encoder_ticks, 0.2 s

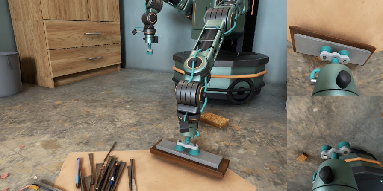R joints 117 -5 58 99 52 -22 14, 457 37 277, 0 0 -100, 0 -100 0, 40. L joints 75 45 10 31 0 -48 -2, 497 692 45, 0 1 -100, 70 -72 -1, 40. Torso joints 29. Camera 749 1234 411, -20 -93 -30, -98 21 -1
3379,1987,2708,3169,2642,1800,2202,40,2907,2559,2163,2406,2053,1502,2024,40,29

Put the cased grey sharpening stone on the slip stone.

3379,1987,2709,3169,2642,1800,2203,40,2938,2564,2145,2440,2060,1514,2018,40,29
